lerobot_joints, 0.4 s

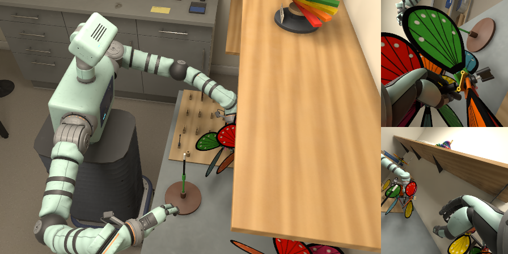R joints 6 75 43 88 148 -90 -5, 433 -491 1154, 37 43 -82, 72 43 55, 26, tips 13 20 104, 20 59 106, 5 58 105. L joints 84 23 -60 49 124 -57 -68, 656 -52 933, 42 -22 -88, 20 97 -15, 4, tips 13 -31 104, 21 -51 106, 5 -43 104. Torso joints 223. Base. Camera 507 -881 1994, -4 66 -75, 99 10 3
{"right_j1.pos": 5.8, "right_j2.pos": 75.5, "right_j3.pos": 43.5, "right_j4.pos": 88.2, "right_j5.pos": 147.5, "right_j6.pos": -90.2, "right_j7.pos": -4.7, "right_grip.pos": 32, "right_thumb_x.pos": 12.7, "right_thumb_y.pos": 20.3, "right_thumb_z.pos": 104.3, "right_index_x.pos": 19.9, "right_index_y.pos": 58.5, "right_index_z.pos": 105.5, "right_middle_x.pos": 5.4, "right_middle_y.pos": 58.3, "right_middle_z.pos": 104.8, "left_j1.pos": 83.9, "left_j2.pos": 22.7, "left_j3.pos": -59.7, "left_j4.pos": 48.5, "left_j5.pos": 124.5, "left_j6.pos": -57.2, "left_j7.pos": -67.7, "left_grip.pos": 5, "left_thumb_x.pos": 13.1, "left_thumb_y.pos": -30.6, "left_thumb_z.pos": 103.7, "left_index_x.pos": 21.1, "left_index_y.pos": -51.0, "left_index_z.pos": 105.5, "left_middle_x.pos": 4.6, "left_middle_y.pos": -43.3, "left_middle_z.pos": 103.6, "t1.pos": 222.8, "forward.pos": 0.0, "left.pos": 0.0, "turn_left.pos": 0.0}

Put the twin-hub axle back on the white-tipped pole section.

{"right_j1.pos": 5.7, "right_j2.pos": 75.5, "right_j3.pos": 43.5, "right_j4.pos": 88.2, "right_j5.pos": 147.5, "right_j6.pos": -90.2, "right_j7.pos": -4.6, "right_grip.pos": 32, "right_thumb_x.pos": 12.8, "right_thumb_y.pos": 20.1, "right_thumb_z.pos": 104.3, "right_index_x.pos": 19.9, "right_index_y.pos": 58.2, "right_index_z.pos": 105.1, "right_middle_x.pos": 5.3, "right_middle_y.pos": 58.5, "right_middle_z.pos": 104.9, "left_j1.pos": 84.2, "left_j2.pos": 23.2, "left_j3.pos": -59.7, "left_j4.pos": 49.2, "left_j5.pos": 124.5, "left_j6.pos": -57.4, "left_j7.pos": -67.1, "left_grip.pos": 0, "left_thumb_x.pos": 16.2, "left_thumb_y.pos": -53.8, "left_thumb_z.pos": 93.0, "left_index_x.pos": 17.6, "left_index_y.pos": -36.0, "left_index_z.pos": 99.5, "left_middle_x.pos": 4.3, "left_middle_y.pos": -38.5, "left_middle_z.pos": 101.4, "t1.pos": 222.8, "forward.pos": 0.0, "left.pos": -0.1, "turn_left.pos": 0.0}
